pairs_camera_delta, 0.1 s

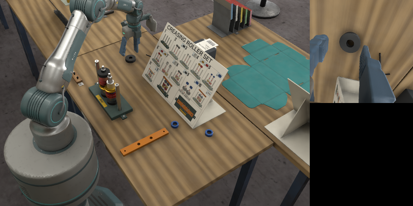R -104 -282 1756, 0 71 71, 84 -38 38, 68. Base. Camera 1111, 0 -70 -71

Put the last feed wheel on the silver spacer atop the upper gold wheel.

position x=+0 y=+8 z=+7 | base forward=+0 left=+0 turn_left=+0.0
